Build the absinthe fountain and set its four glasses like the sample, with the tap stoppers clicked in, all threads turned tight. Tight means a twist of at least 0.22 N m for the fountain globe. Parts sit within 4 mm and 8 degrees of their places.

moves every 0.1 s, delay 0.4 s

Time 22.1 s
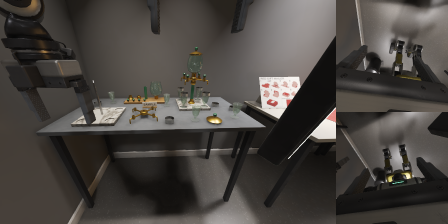C525 R513495301500600500600500490110e556475255 L442538308500600500600500490110e395494255 E505525

hold
B501500503
B503500511
B505500523
B507500535
R499500500 L499500500 B510500545
B513501554
L499500500 B514501562
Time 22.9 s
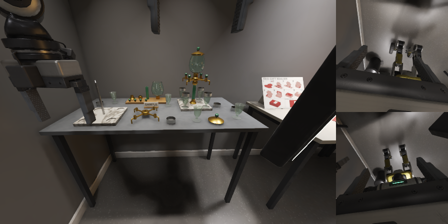C525 R513495301500600500600500490110e556475254 L442538308500600500600500490110e395494256 E505525

B515501569
R499500500 B517501574
B518501577
B518501579
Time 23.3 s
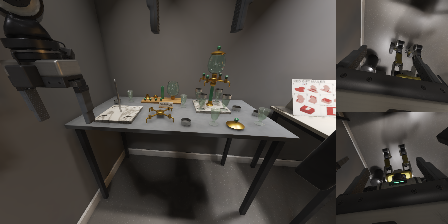C525 R512495301500600500600500490110e557475253 L442538308500600500600500490110e395494257 E505525

B518502579
L500500499 B517502578
B516501574
B515501569
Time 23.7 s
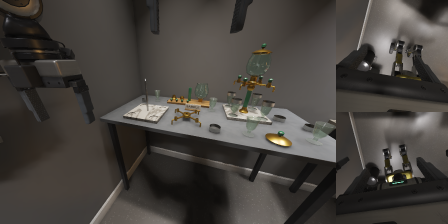C525 R512495301500600500600500490110e557476252 L442538308500600500600500490110e395494257 E505525

B514501562
B512501554
B510500545
B508500535
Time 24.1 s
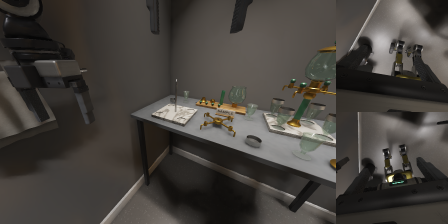C525 R512495301500600500600500490110e557476253 L442538308500600500600500490110e395494257 E505525

R501500499 B506500524
L501500501 B503500512
hold
hold
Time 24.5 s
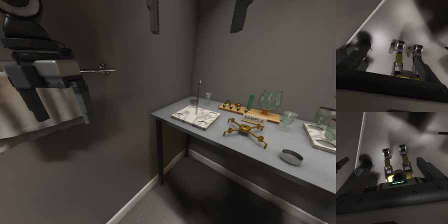C525 R512495301500600500600500490110e556476254 L442538308500600500600500490110e395494256 E505525

R501500500
hold
hold
hold
